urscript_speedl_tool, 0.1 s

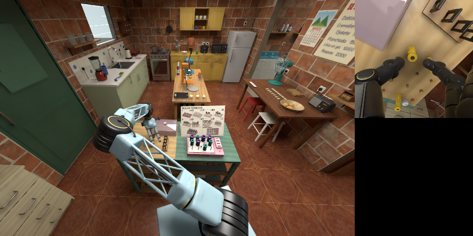R -228 802 714, 5 100 -7, 47 -9 -88, 36, tips 0 -31 175, 30 123 159, 0 29 178, -30 125 157. Base. Head -15 41. Camera 1765, 0 65 76, 100 0 0

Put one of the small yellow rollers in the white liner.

speedl(in_tool([-0.006, 0.004, 0.006, 0.00, 0.00, 0.00]), a=5)
rq_move(194)
set_thumb([0.000, 0.000, 0.000])
set_index([0.000, 0.000, 0.000])
set_middle([0.000, 0.000, 0.000])
set_ring([0.000, 0.000, 0.000])
set_base([0.000, 0.000, 0.00])
set_head([0.00, 0.00])
